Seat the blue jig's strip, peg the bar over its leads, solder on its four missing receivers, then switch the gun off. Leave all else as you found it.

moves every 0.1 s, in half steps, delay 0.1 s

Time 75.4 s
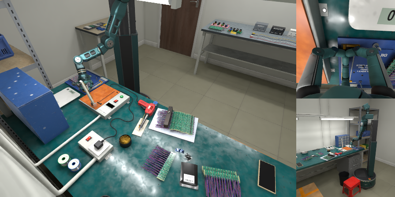C541 R378693499500600500455500589002t500491637i508504637m492505637e420615553

hold
hold
R503486505
R509474514500502500500
R525478532500504500500
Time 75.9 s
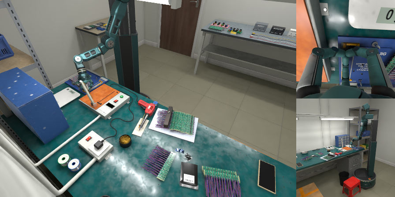C541 R378691500500600500455500589002t500491637i508504637m492505636e421615553

R539488553500508500500
R548494566501510501500
R551498572501512501500
R553500573501512499500
R551502575501514499500
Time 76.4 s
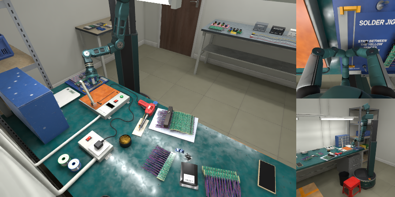C541 R390689516499600500463500593002t500491637i508504637m492505636e437623566

R551502572500514500500
R551502572500512500500
R548502566501510499500
R543504560501508499500
R530510542
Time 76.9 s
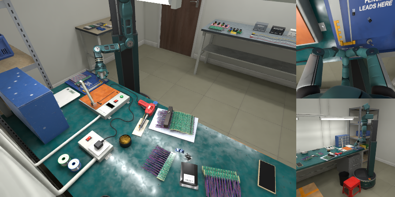C541 R403689535500600499474501597002t500491637i508504637m492505636e457625578

R517516523501502501500
R506512508
hold
R499500501
hold
R500500500
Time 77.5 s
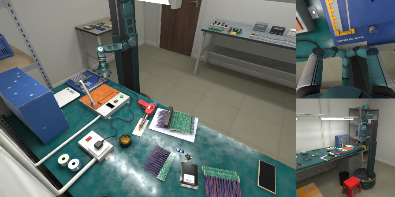C541 R406691540500600500476500597002t500491637i508504637m492505636e463624581

hold
R499502499
R499508499
R501512499
R501508499
hold
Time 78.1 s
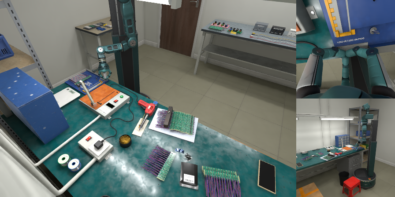C541 R406693540500600500476500597002t500491637i508504637m492505636e463624581

hold
Rt500501499i499500499m501499499
Rt500500499i499500500m501500500
Rt500499500i501501500m499501500
Rt500498500i502501500m498501500
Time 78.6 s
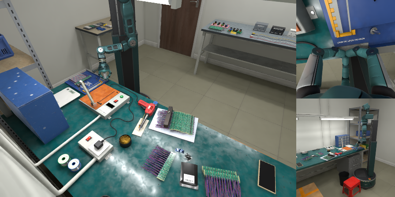C541 R406693540500600500476500597002t500491636i508505637m492505636e463624581

Rt500495500i505503500m496503500
Rt500495500
hold
Ri501501499
R500498500
R500494500
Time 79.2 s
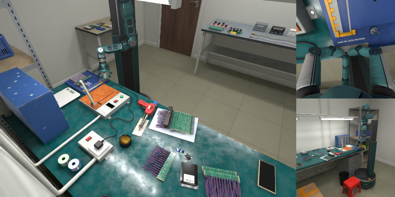C541 R406693540500600500476500597012t500485636i513507637m487507637e463624581

R500488500
R500482500
R500480500
R500478500
R500482500
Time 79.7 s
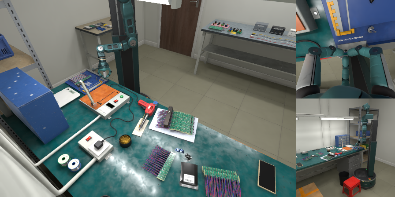C541 R406690540500600500476500597013t500485636i513507636m487507637e463624581

hold
hold
R500500500
hold
hold
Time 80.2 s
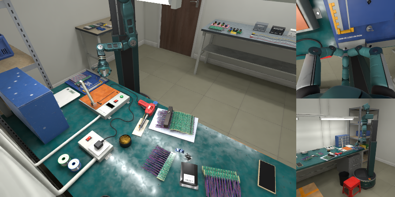C541 R406687540500600500476500597013t500485636i513507636m487507637e464624581

R487490491500504500500
R468480479500510500500
R444484464500520500500
R425496452500530500500
R414500446500538500500
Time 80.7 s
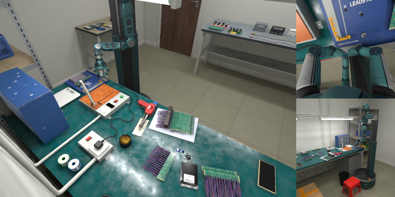C541 R400684536500600500483500599013t500485636i513507636m487507637e458625579

R414500443500540500500
R417500446500536500500
R428502452499530501500
R448510465499520501500
R469518481499510501500
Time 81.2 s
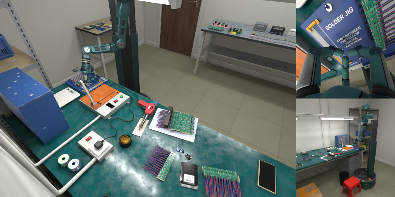C541 R377685521501600501517499599013t500485636i513507636m487507637e438623569

R487514491499504501500
hold
hold
hold
hold
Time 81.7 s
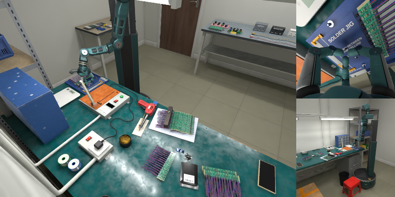C541 R373687518500600500522500598013t500485636i513507636m487507637e435622567

R499514501500502500500
R500526503
R500528503
R500524503500502500500
R499516501
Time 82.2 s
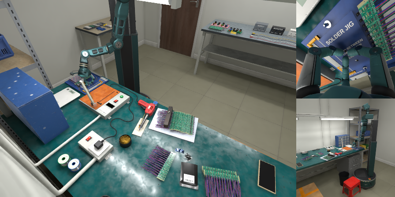C541 R373692518500600500523500597013t500485636i513507636m487507637e434622567

hold
hold
R500498500
hold
R500498500
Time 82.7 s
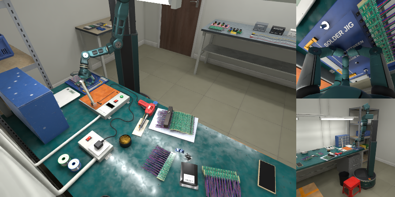C541 R373693518500600500523500597013t500485636i513507636m487507636e434622566

hold
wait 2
Rt500505500i496498500m504498500
hold
Rt500505500i496498500m504497500
Rt500505500i496498500m504497500
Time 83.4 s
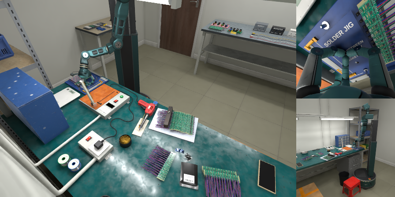C541 R373693518500600500523500597005t500490636i510506636m490506637e434622566

Rt500505500i496498500m504497500
Rt500500499i499500500m501500500
Rt500501498i498499498m502499497
hold
Rt500502499i498499498m503498498
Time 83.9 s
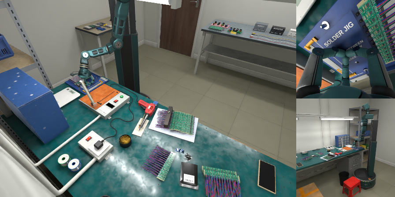C541 R373693518500600500523500597002t500491637i508505637m492505637e434622566

hold
hold
hold
R500482500
R506466502500496500500
R524460516500482500500
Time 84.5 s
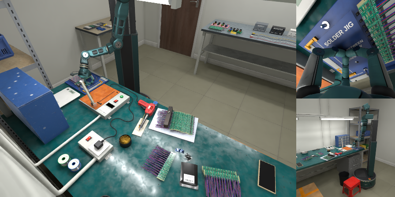C541 R373692518500600500523500597002t500491637i508505637m492505637e434622567

R542462531500466500500
R558476546500448500500
R570492554500438500500
R573500556501434499500
R573502554501434499500
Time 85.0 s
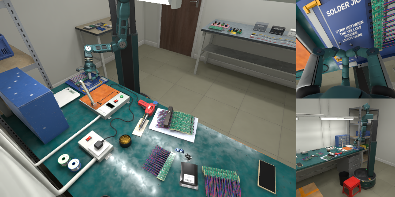C541 R385684528499600500487500599002t500491637i508505637m492505637e444624573

R567514548501442499500
R555526541501456499500
R531532525501476499500
R510532509501490499500
R501522501
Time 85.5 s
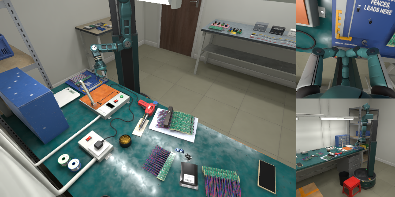C541 R400688539499600500445500583001t500491637i508505637m492505637e453625577

hold
hold
hold
hold
hold
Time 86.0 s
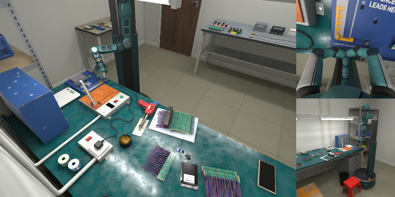C541 R401691540500600500444500583001t500491637i508505637m492505637e452625577

R500508500
R500514500
hold
R500502500
hold
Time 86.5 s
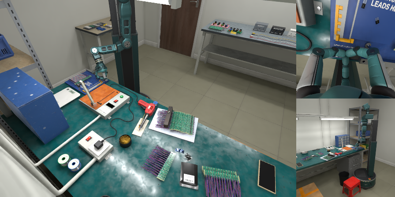C541 R401693540500600500444500583001t500491637i508505637m492505637e452625576

hold
Ri499499499m501499499
Rt500500501i499500500m501500500
Rt500499500i501501500m499501500
Rt500498500i502501500m498501500
Rt500494500i505503500m495503500
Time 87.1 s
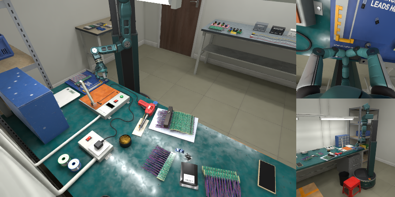C541 R401693540500600500444500583002t500491637i509505637m492505637e452625576

Rt500495500i503502500
Rm497502500
Rt500499499
R500498500m500500499
R500494500
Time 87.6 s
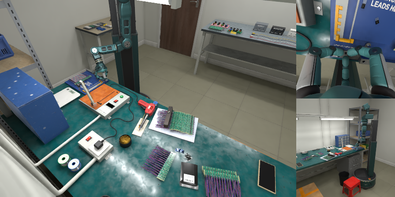C541 R401693540500600500444500583012t500486637i512507637m487507637e452625576

R500488500
R500482500
R500478500
R500478500
R500484500
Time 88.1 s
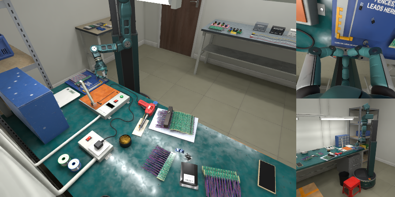C541 R401689540500600500444500583012t500485636i512507637m488507636e453625577

R500492500
hold
hold
hold
R491490489500502500500
R477480474500506500500
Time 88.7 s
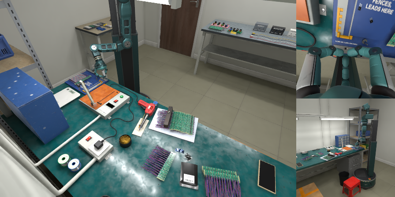C541 R400687540500600500444500583012t500485636i512507637m488507636e453625577

R459484456500514500500
R444494443499520499500
R440500439499522499500
R446504444500520500500
R462512458499514501500
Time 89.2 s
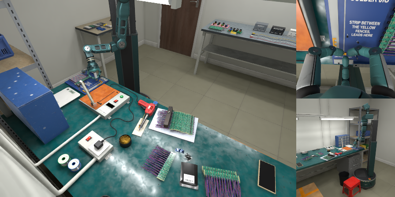C541 R388685526501600500457500590012t500485636i512507637m488507636e441624571

R479518476499506501500
R492514491
R499504499
hold
hold
hold
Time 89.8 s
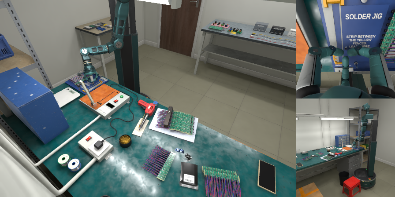C541 R384687521500600500461500592012t500485636i512507637m488507636e435623568

hold
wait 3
R501514499500502500500
R501528499500504500500
R500530500500504500500
R499524499500504500500
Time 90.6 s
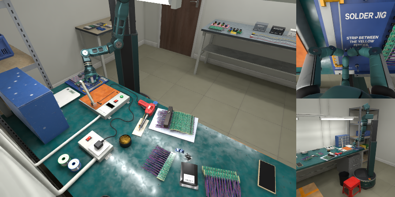C541 R384691521500600500463500593012t500485636i512507637m488507636e435623567

R499514499
hold
hold
R500498500
R500496500i501501500
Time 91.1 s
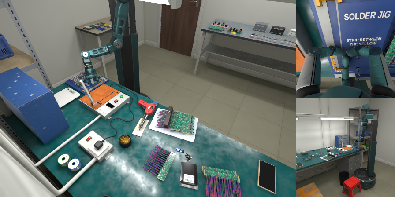C541 R384694521500600500464500593012t500486636i512507636m488507636e435622567

hold
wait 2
Rt500505500i496498500m504498500
hold
Rt500505500i496498500m504498500
Rt500504500i496498500m504498500
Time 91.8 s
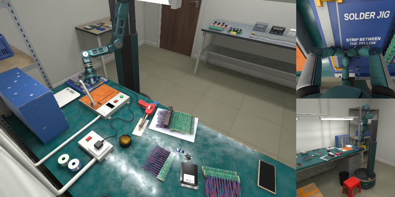C541 R384693521500600500464500593006t500489636i511506636m490506636e435622567

Rt500504500i496498500m504498500
Rt500502500i498499500m502499500
Rt500501499i498499498m502499498
Rt500501498
hold
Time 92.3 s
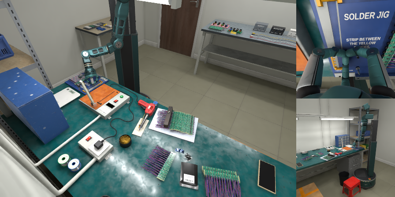C541 R384693521500600500464500593001t500492637i508505637m492505637e435622567

hold
hold
R500482500
R506464502
R526458515500504500500
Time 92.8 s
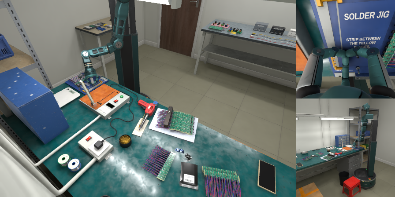C541 R384692521500600500464500593002t500492636i509505637m492505637e435623567

R551464529500508500500
R571478541500510500500
R582494546500512500500
R579510543500512500500
R566522537501510499500
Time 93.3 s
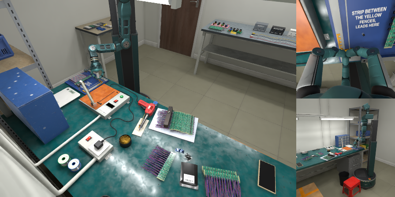C541 R398684529500600500471500596002t500492636i509505637m492505637e452625576

R538532523
R513536509
R501522501500500500500
R500508500
hold
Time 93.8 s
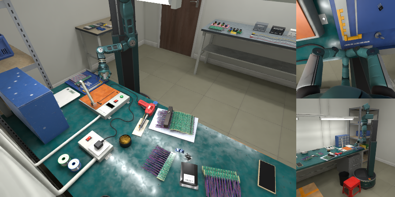C541 R407691535500600500475500597002t500492636i509505637m492505637e461624581

hold
hold
hold
R499506499
R496512499
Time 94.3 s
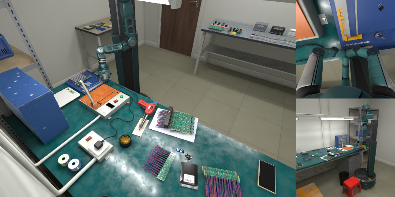C541 R407691535500600500475500597002t500492636i509505637m492505637e461624581

Ri498499498m501499499
R500502500
hold
R500500500
hold
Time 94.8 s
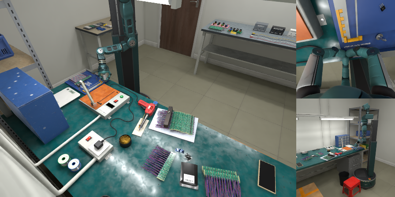C541 R407693535500600500475500597002t500492636i509505636m492505637e461624581

hold
Rt500501500i499499499m501500500
Rt500500501i499500500
Rt500499500i501501500m499501500
Rt500498500i502501500m498501500
Rt500494500i504502500m496503500
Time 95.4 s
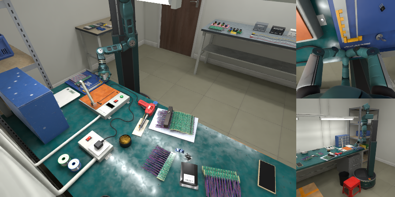C541 R407693535500600500475500597002t500491637i509505637m492505637e461624581

Rt500495500
hold
hold
R500498500
R500494500
R500488500
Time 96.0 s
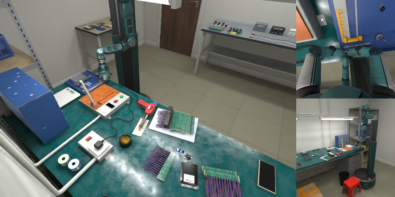C541 R407693535500600500475500597012t500486637i512507637m488507637e461624581

R500482500
R500478500
R500478500
R500482500
hold
